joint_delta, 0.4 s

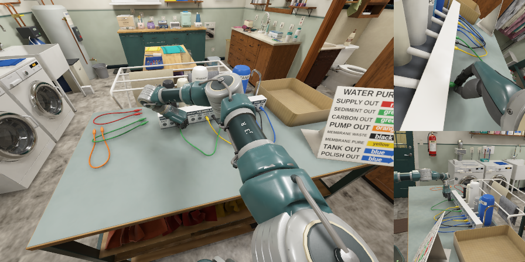R joints 96 31 -116 62 -97 103 -22, 619 -309 898, 12 -9 -99, -59 -81 0, 2, tips 16 39 125, 21 56 126, 8 56 127, -10 43 56, -22 41 51. Torso joints 654. Base. Head -36 43. Camera 121 -52 1380, 59 -43 -68, -59 -81 0

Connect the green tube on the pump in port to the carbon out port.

R497495501490501501507533t499482500i502514499m499516498r500498507l501498507 B500500500
